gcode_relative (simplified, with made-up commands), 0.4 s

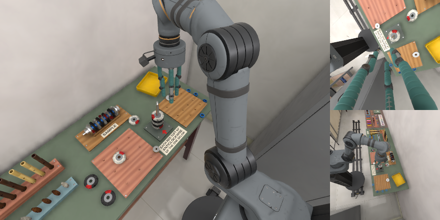R 509 -116 241, -16 10 -98, 96 26 -13, 43. Base. Camera 252 240 726, 37 -47 -80, -77 -64 2

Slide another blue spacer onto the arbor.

G91 G1 X-42.8 Y-76.3 Z-28.5 A-3.8 B-2.0 C-16.1 S41.3
